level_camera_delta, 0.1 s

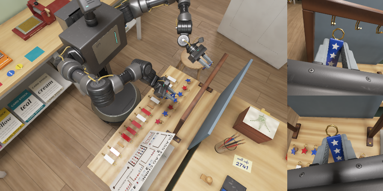R 154 888 436, 71 66 -25, -33 0 -95, 27. L 374 829 611, 71 24 -67, -69 0 -73, 27. Base. Camera 1143, -2 90 44, 100 2 0

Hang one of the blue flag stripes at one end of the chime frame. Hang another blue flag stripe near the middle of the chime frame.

R548477531496495488494 L510495501497501496494 B500500500
